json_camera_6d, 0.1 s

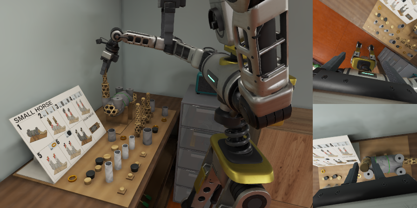R -281 -176 1161, -40 81 43, 17 -39 90, 37. L 27 -186 596, -3 92 40, -5 -40 91, 110. Base. Camera 648, 3 -92 -40
{"right": {"position": [-0.281, -0.176, 1.161], "rotation": [-0.900, -0.436, -0.018, 0.171, -0.390, 0.905], "gripper": 0.037}, "left": {"position": [0.027, -0.186, 0.596], "rotation": [-0.998, -0.011, -0.057, -0.048, -0.401, 0.915], "gripper": 0.110}, "base": [0.000, 0.000, 0.000]}

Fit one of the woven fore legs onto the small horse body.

{"right": {"position": [-0.277, -0.176, 1.159], "rotation": [-0.898, -0.439, -0.010, 0.180, -0.389, 0.904], "gripper": 0.037}, "left": {"position": [0.027, -0.186, 0.596], "rotation": [-0.998, -0.011, -0.057, -0.048, -0.401, 0.915], "gripper": 0.110}, "base": [0.000, 0.000, 0.000]}
